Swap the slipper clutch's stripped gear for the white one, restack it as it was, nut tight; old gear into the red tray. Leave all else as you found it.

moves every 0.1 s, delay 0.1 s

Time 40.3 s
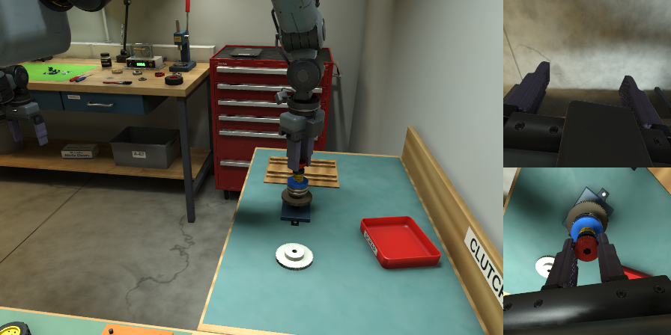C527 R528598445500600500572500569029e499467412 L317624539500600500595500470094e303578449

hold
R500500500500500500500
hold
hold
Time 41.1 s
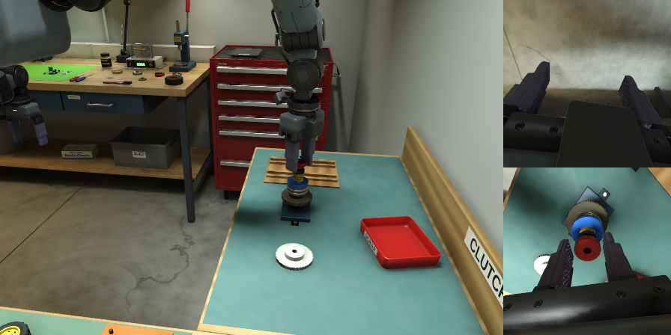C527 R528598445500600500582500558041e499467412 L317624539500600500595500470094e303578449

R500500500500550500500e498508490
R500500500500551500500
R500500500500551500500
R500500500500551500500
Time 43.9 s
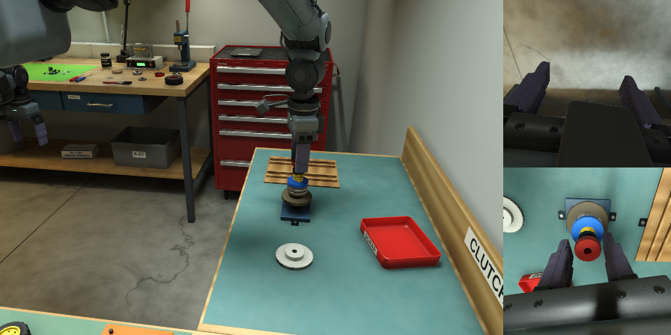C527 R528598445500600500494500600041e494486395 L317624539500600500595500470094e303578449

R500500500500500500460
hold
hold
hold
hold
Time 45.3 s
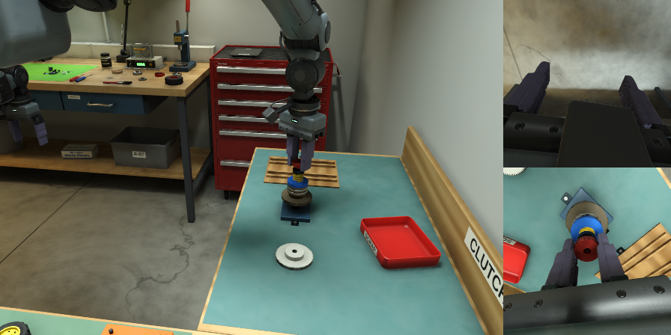C527 R528598445500600500418500557029e495483397 L317624539500600500595500470094e303578449

R500500499500450500500
R500500499500450500500
R500500499500449500500e501495504
R500500499500450500500
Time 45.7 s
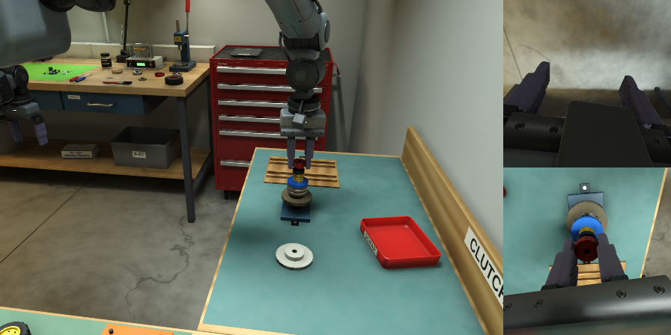C527 R528598445500600500401500483029e496480399 L317624539500600500595500470094e303578449

R500500499500450500500
R500500499500450500500
R500500499500450500500e501495503
R500499499500450500500
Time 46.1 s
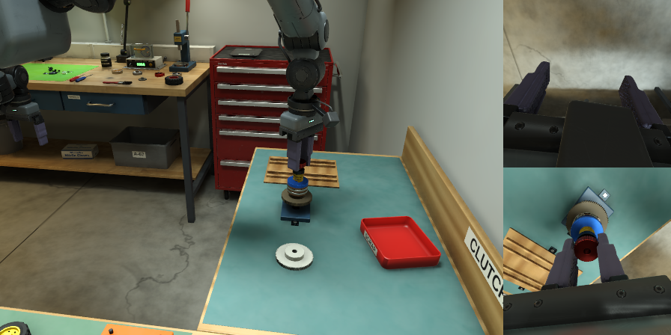C527 R528598445500600500434500425029e496478401 L317624539500600500595500470094e303578449

R500499499500450500500
R500499499500450500500
R500499499500450500500
R500498499500450500500e500494504
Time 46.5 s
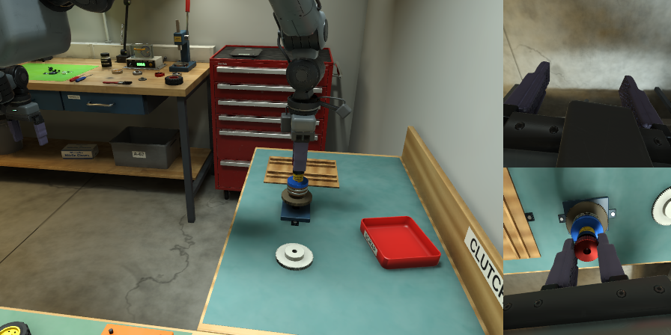C527 R528598445500600500514500401029e497475404 L317624539500600500595500470094e303578449

R500498499500450500500
R500498499500450500500
R500498499500450500500
R500498500500453500500
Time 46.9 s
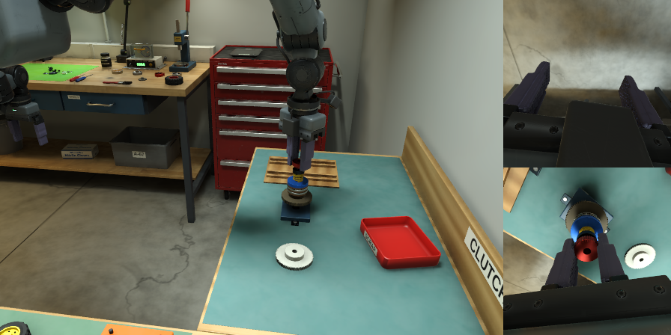C527 R528598445500600500573500432029e497473405 L317624539500600500595500470094e303578449

R500500500500471500500e500498502
hold
R500500499500499500500
hold
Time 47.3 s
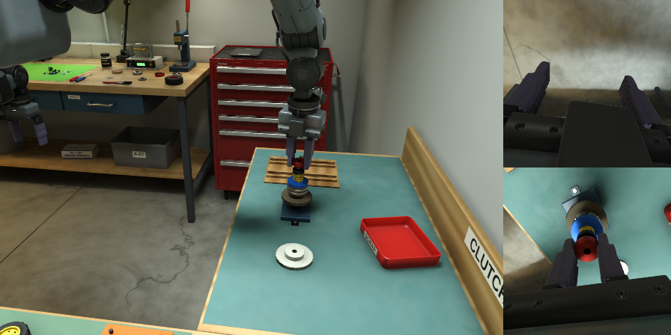C527 R528598445500600500592500461029e497471407 L317624539500600500595500470094e303578449

R500498500
R500491500
R501483501
R504483504
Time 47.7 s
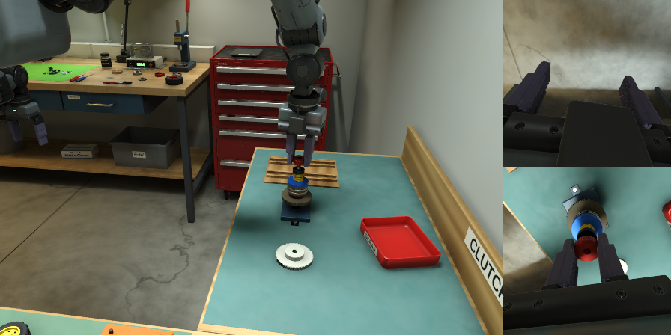C527 R529594445500600500592499461029e496469406 L317624539500600500595500470094e303578449

R508489509
R516503517
R522517523
R524529525
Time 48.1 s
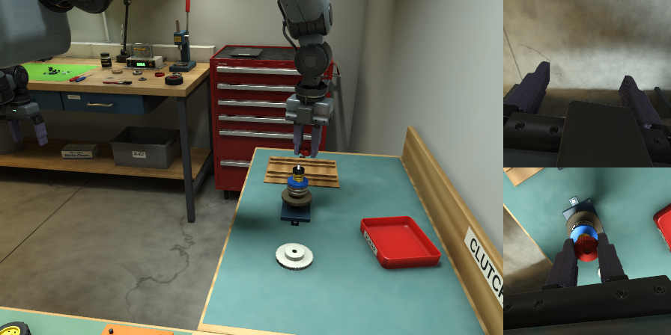C527 R534593451500600500592500461029e498470408 L317624538500600500595500470094e303578449

R523536524
R519541521
R515544516
R511542511
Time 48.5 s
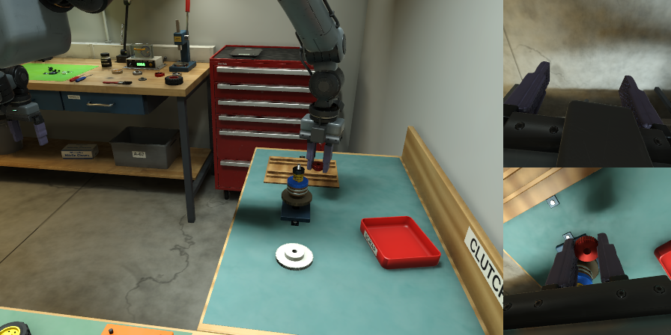C527 R543610460499600500592501461029e506488417 L317624539500600500595500470094e303578449

R507538507
R503527503
R501516500
R501507500
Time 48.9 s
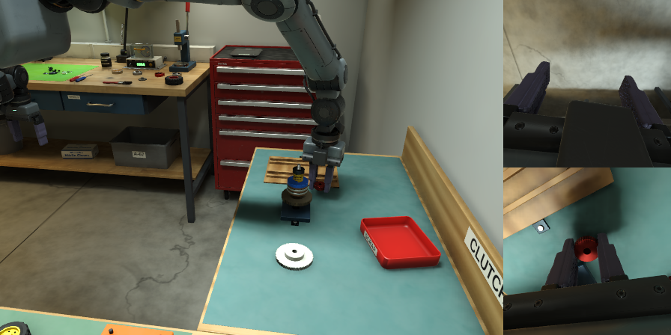C527 R546624463500600500592500461029e509502423 L317624539500600500595500470094e303578449

hold
hold
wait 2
R501503500
R501507500
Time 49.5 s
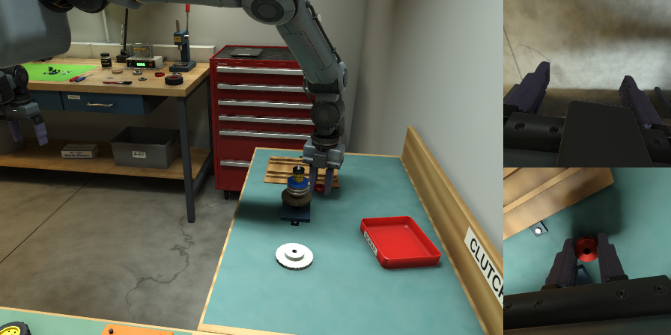C527 R546625463500600500592500461029e509503424 L317624539500600500595500470094e303578449

R500509500
R499508500500500500515
R500505500
hold
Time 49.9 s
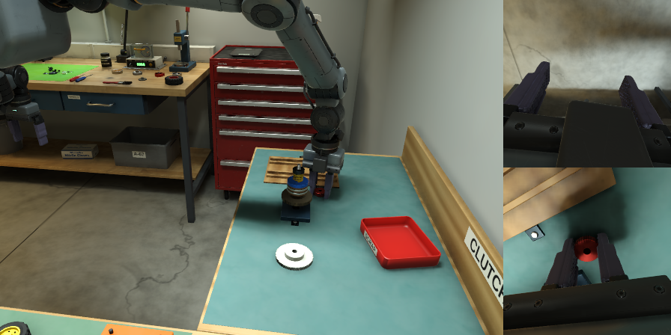C527 R546629463500600500592500461029e509506425 L317624539500600500595500470094e303578449

hold
hold
hold
hold
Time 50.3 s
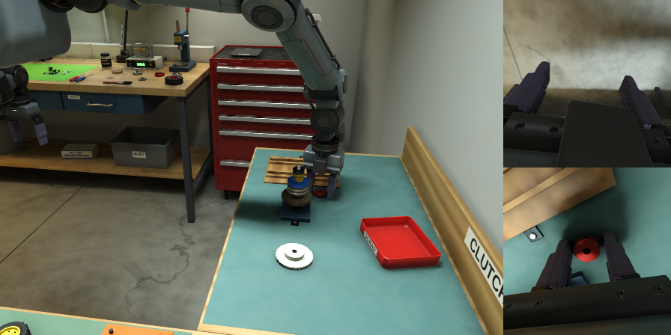C527 R546629463500600500592500461044e509506425 L317624539500600500595500470094e303578449

hold
R500490500
R499480500500500500523
R498470497500505500500
R495464494500510501500
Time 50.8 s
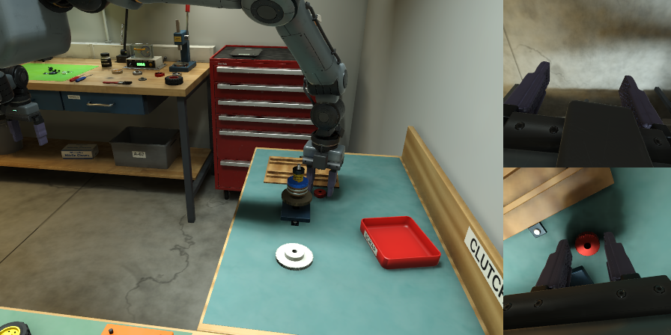C527 R546625463500600500592500461044e509503424 L317624539500600500595500470094e303578449

R492465492500513501500
R490471490500516500500
R490476489500517500500e493477487
R490478490500517501500e492480486
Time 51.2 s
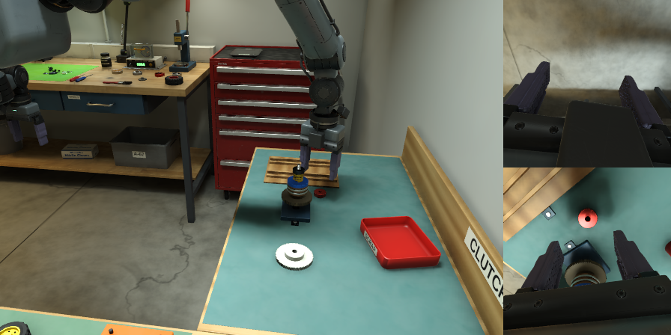C527 R542609459500600500581500441067e506487416 L317624539500600500595500470094e303578449

R490479490500517501500e492482487
R490480490500517500500
R490482490500517500500
R490484489500517500500
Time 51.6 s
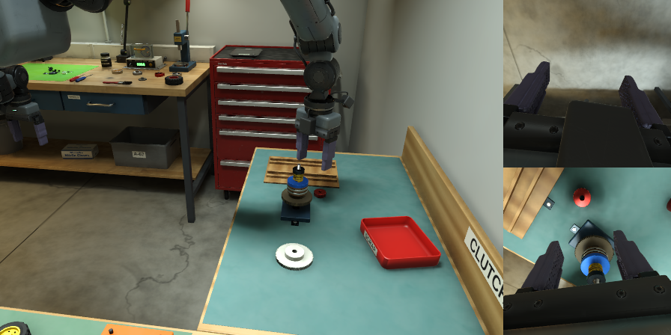C527 R538599455500600500562500422067e502478411 L317624539500600500595500470094e303578449

R491484490500517500500
R491485490500517501500
R490488490499517501500
R490490490500517500500
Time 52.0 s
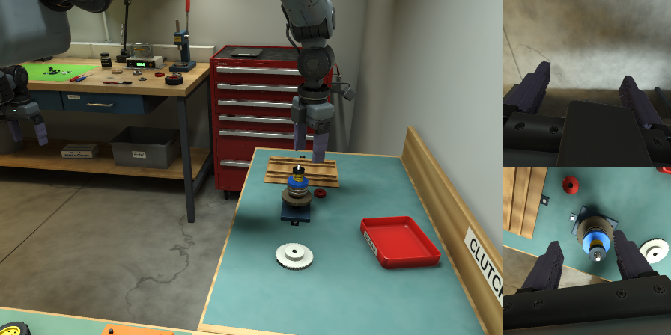C527 R534593451500600500542500409067e499473407 L317624539500600500595500470094e303578449

R490494490500517500500
R491500490500516500500
R494512494500512500500
R496523496500507501500
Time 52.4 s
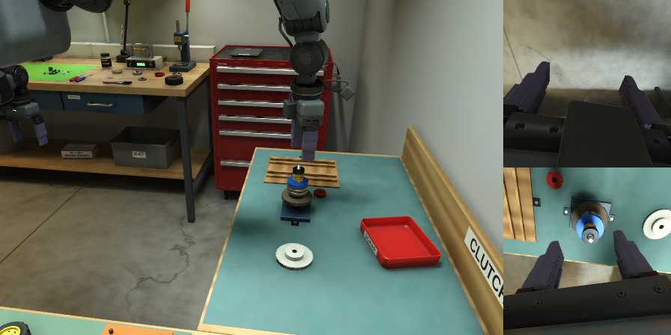C527 R530590446500600500517500401067e495470403 L317624539500600500595500470094e303578449

R497531498
R500534499
R500534500
R500532500500500499500
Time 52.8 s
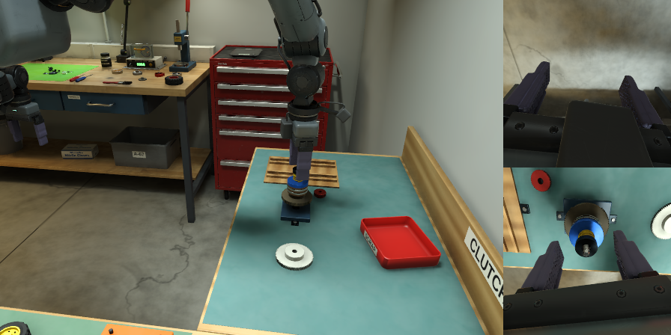C527 R528605445499600500511500401067e501479407 L317624539500600500595500470094e303578449

R500525500
R500517500
R500508500
hold
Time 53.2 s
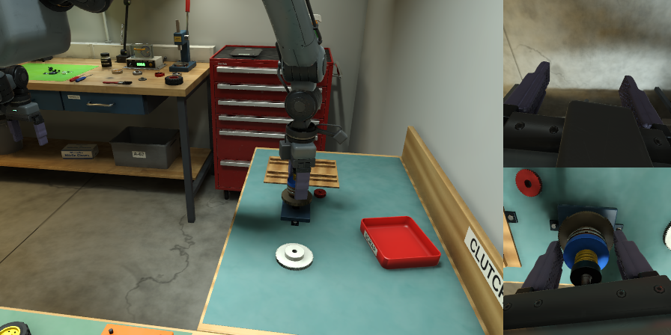C527 R528615445500600500511500401067e503484410 L317624539500600500595500470094e303578449

R500500500
R500500500500500500460
R500500500500500500460
R500500500500500500460
R500500500500500500460
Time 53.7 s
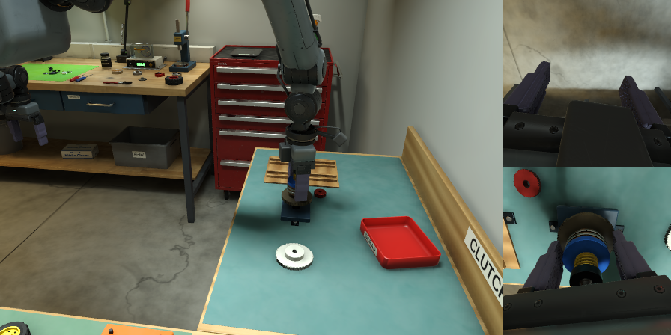C527 R528615445500600500511500401057e503484410 L317624539500600500595500470094e303578449

R500500500500500500460
R500500499500500500490
R500500499500500500490
R500500499500500500490
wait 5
R500490499e496497493
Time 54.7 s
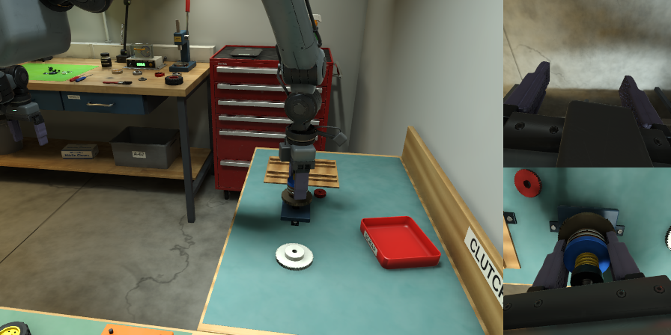C527 R528615445500600500511500401049e503484410 L317624539500600500595500470094e303578449

R500480499e493490490
R500471500
R500466499
R501465499
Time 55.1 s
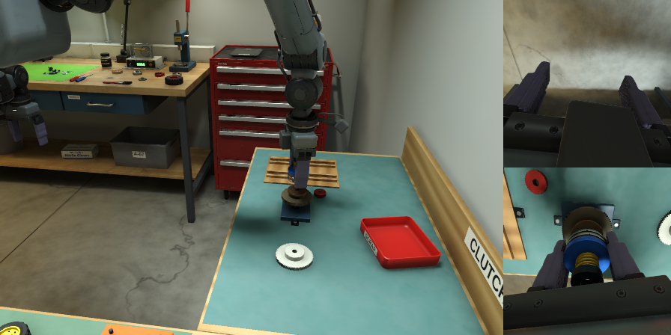C527 R528606445500600500511500401049e500480407 L317624539500600500595500470094e303578449

R500466500
R500470504
R500477509
R499491521
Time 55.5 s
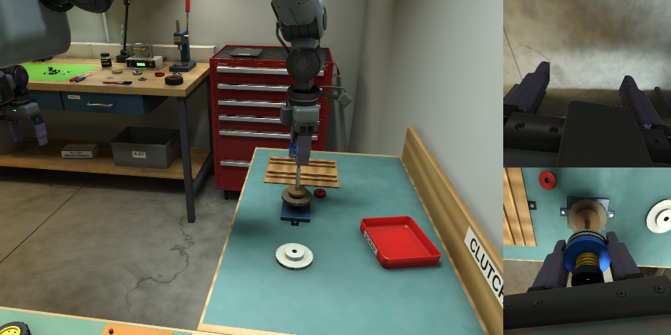C527 R528592446500600500511500401049e495471403 L317624538500600500595500470094e303578449

R497505532
R496516540
R496523543
R496527542
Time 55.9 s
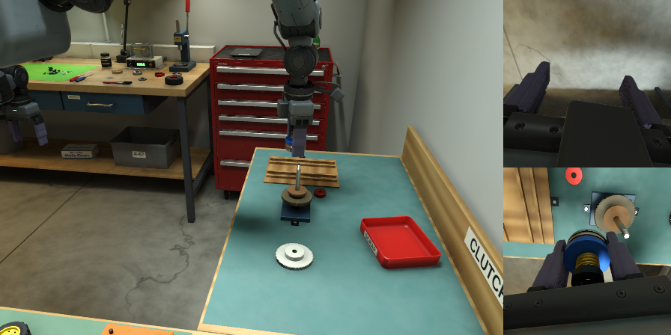C527 R527595461500600500511500401049e500477408 L317624539500600500595500470094e303578449

R495529541500500500500
R496531540
R496532537
R497533532
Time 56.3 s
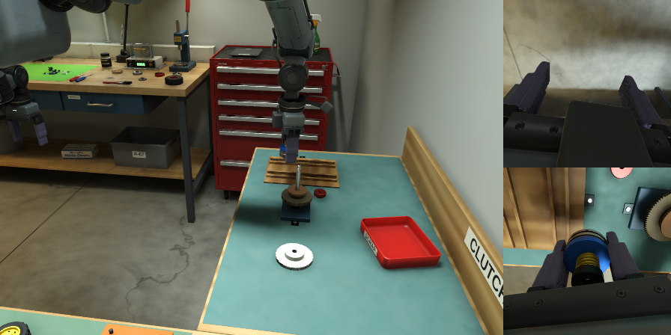C527 R525609479499600500511500401049e508494420 L317624539500600500595500470094e303578449

R498532526
R498526516
R499518507
R501509502
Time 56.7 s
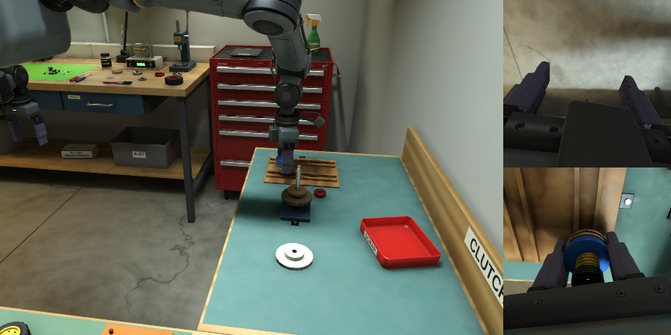C527 R524622489500600500511500401049e510509430 L317624539500600500595500470094e303578449

hold
hold
hold
R500502501
R500506501
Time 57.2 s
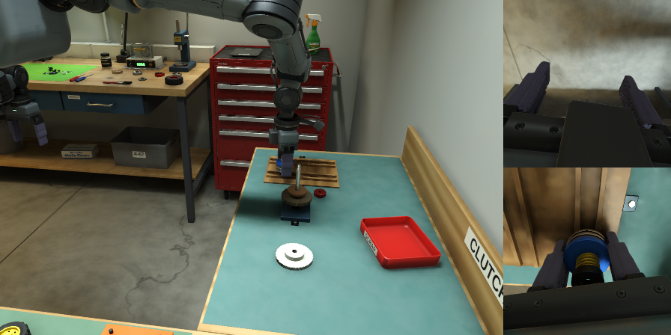C527 R524624489500600500511500401049e510511431 L317624539500600500595500470094e303578449

R500508500
R500508500500500500518
R500505500
R500501500
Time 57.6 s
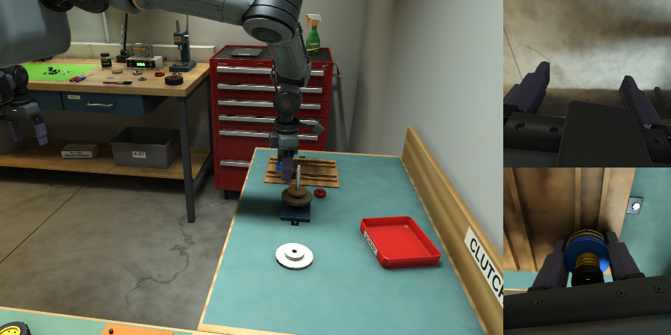C527 R524627489500600500511500401049e510513432 L317624539500600500595500470094e303578449

hold
hold
hold
hold
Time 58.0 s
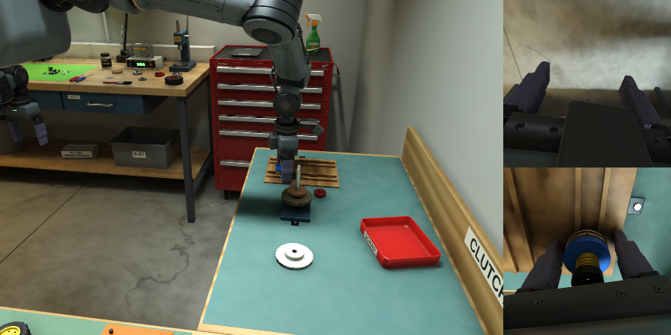C527 R524628489500600500511500401067e510513432 L317624539500600500595500470094e303578449

hold
R500490500
R500479500
R501466500
R500457499500500500497
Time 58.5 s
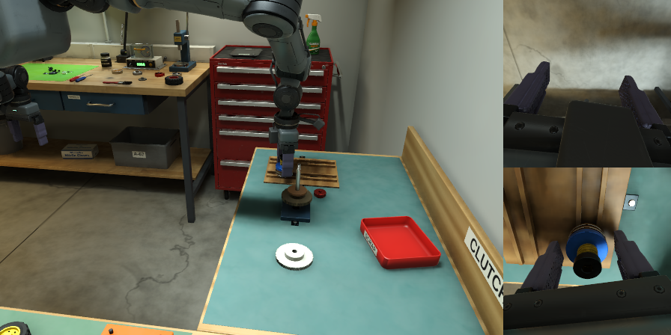C527 R524619489500600500511500401067e510508429 L317624539500600500595500470094e303578449

R500455495500501500500
R501458488500502500500
R503463476500504501500
R504469464499506501500e490467471
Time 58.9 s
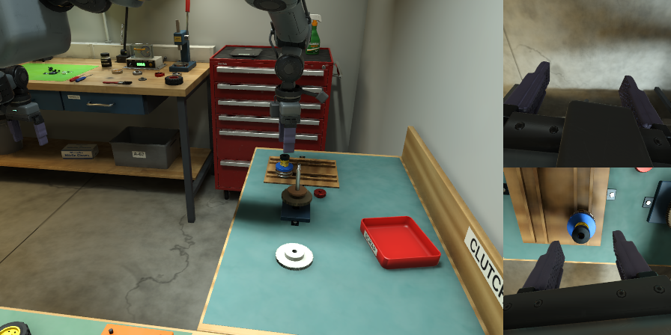C527 R525602485501600501508501400064e509499424 L317624539500600500595500470094e303578449

R504475458499507500500
R504480455500508500500
R505486452500508501500
R505490452500508501500
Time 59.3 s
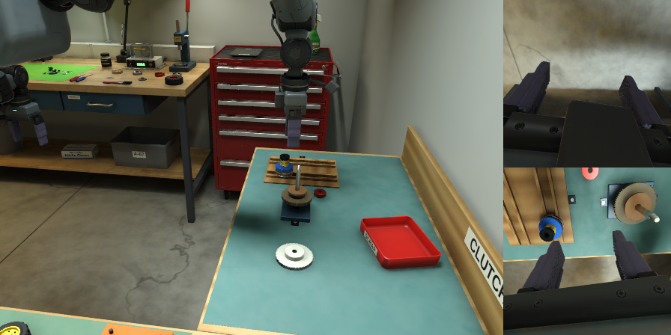C527 R527591466500600500497500400064e503483410 L317624539500600500595500470094e303578449

R505497454500508500500
R504505459500507500500
R502516474500504500500
R501525488500502500500
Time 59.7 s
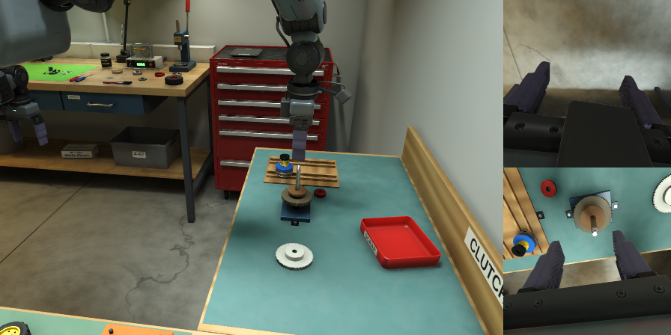C527 R528591447500600500486500401064e495473402 L317624538500600500595500470094e303578449

R500532497
R500535499
R500535500
R500533500
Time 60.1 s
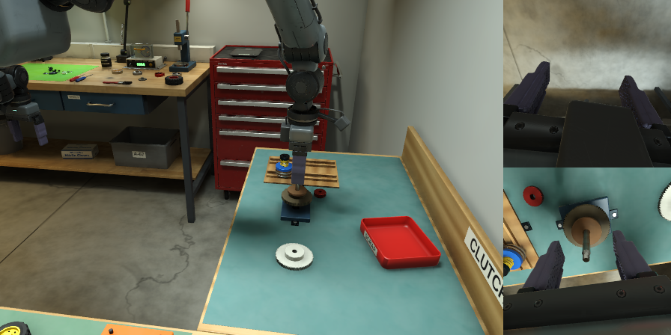C527 R528608445499600500485500401064e500481406 L317624539500600500595500470094e303578449

R500526501
R500518500
R501509500
hold
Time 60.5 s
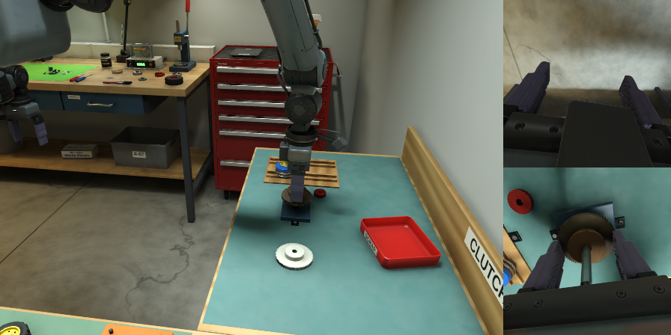C527 R528617445500600500485500401064e503486410 L317624539500600500595500470094e303578449

R500499500
R499499500500500500460
R500500500500500500460
R500500500500500500460
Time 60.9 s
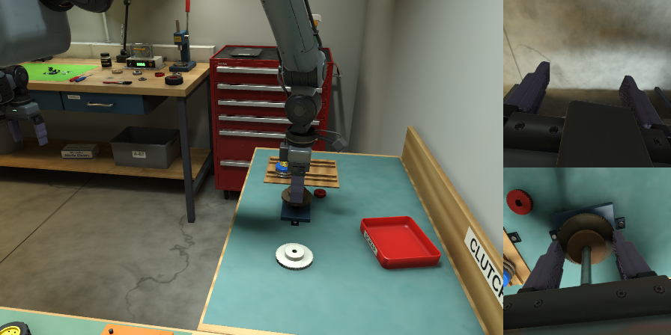C527 R528616445500600500485500401064e503486410 L317624539500600500595500470094e303578449

R500500500
R500500500500500500460
R500500500500500500490
R500500500500500500490
R500500500500500500490
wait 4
R500491500e496497493
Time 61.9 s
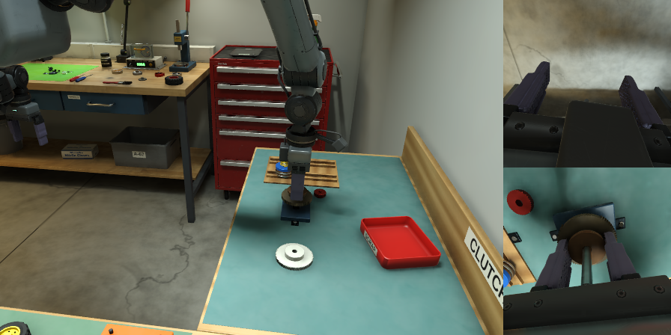C527 R528616445500600500485500401045e503486410 L317624539500600500595500470094e303578449

R500480500
R500468499
R500459500
R500457500
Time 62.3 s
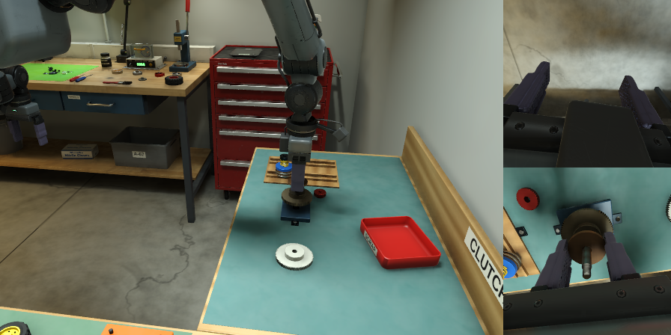C527 R528608445500600500485500401045e500481406 L317624539500600500595500470094e303578449

R501460501
R502470506
R504483514
R506500525
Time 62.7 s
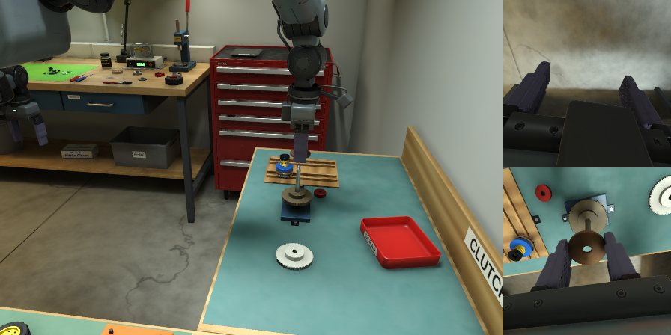C527 R529591446500600500485500401045e495472401 L317624538500600500595500470094e303578449

R509513533
R511522537
R511527537
R510530536
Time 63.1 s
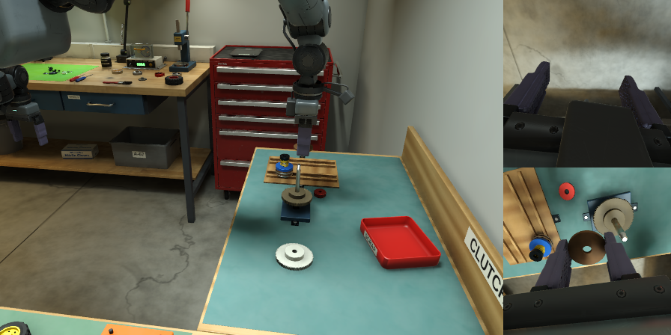C527 R533595460499600500485500401045e502481409 L317624539500600500595500470094e303578449

R510531535
R510532534
R510533533
R508532529
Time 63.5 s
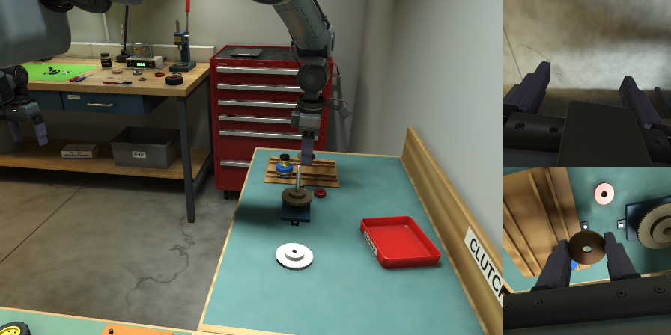C527 R537609475499600500485500401045e509498422 L317624539500600500595500470094e303578449

R507528525
R504522516
R502516507
R501509501
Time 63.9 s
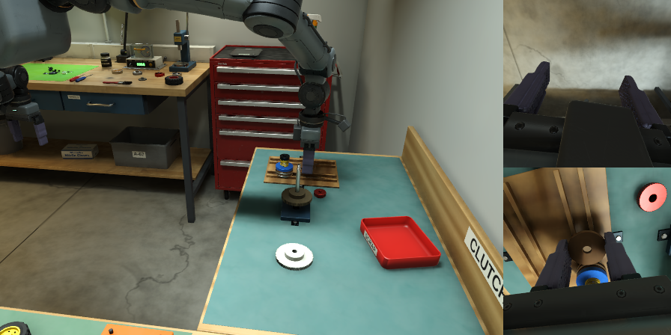C527 R540621486499600500485500401045e510512433 L317624539500600500595500470094e303578449

hold
hold
hold
R500504501
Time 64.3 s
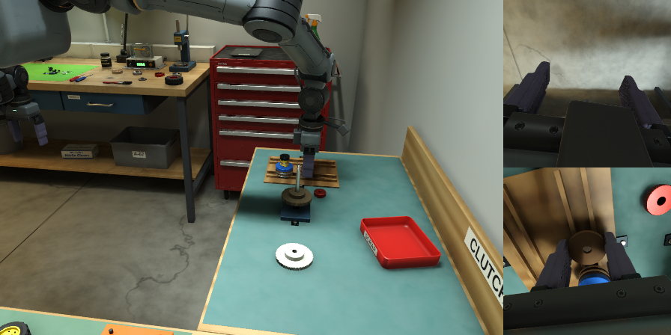C527 R541624486500600500485500401045e510513434 L317624539500600500595500470094e303578449

R500508501
R500509501
R500508500500500500520
hold
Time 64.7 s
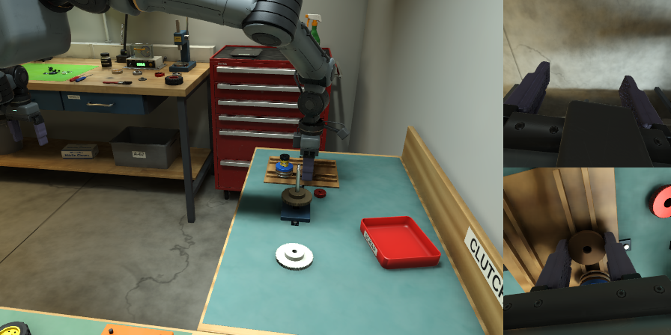C527 R541627487500600500485500401045e510515435 L317624539500600500595500470094e303578449

hold
hold
hold
hold
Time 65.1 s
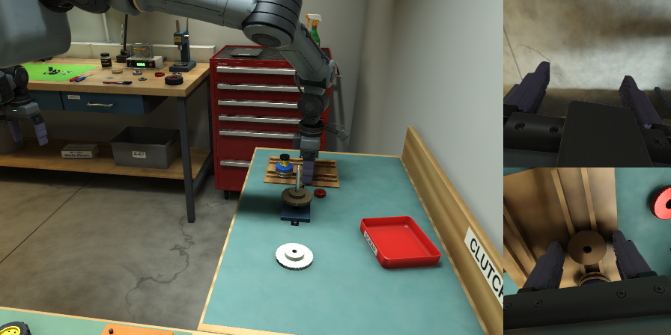C527 R541628487500600500485500401065e510516435 L317624539500600500595500470094e303578449

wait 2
R500490500500500500493
R500478499
R499465494
R496458487
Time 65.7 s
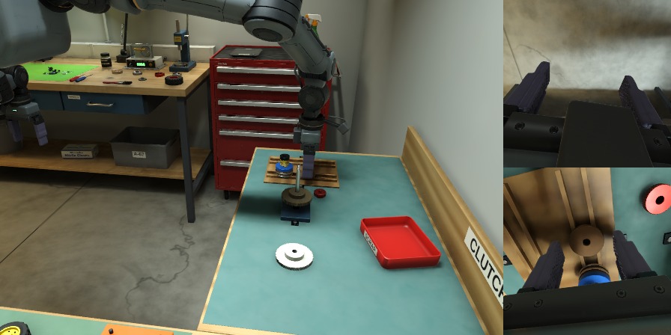C527 R540621486500600500485500401065e510513433 L317624539500600500595500470094e303578449

R494457477
R491461468
R489466462e489461466
R488470460
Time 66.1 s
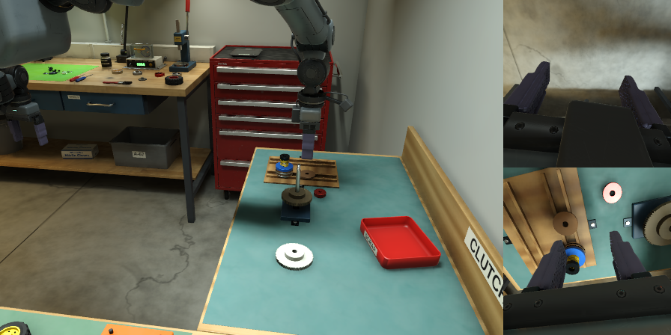C527 R537602475500600500485500401058e508496421 L317624539500600500595500470094e303578449

R487474458
R487479455
R488486455
R489495459
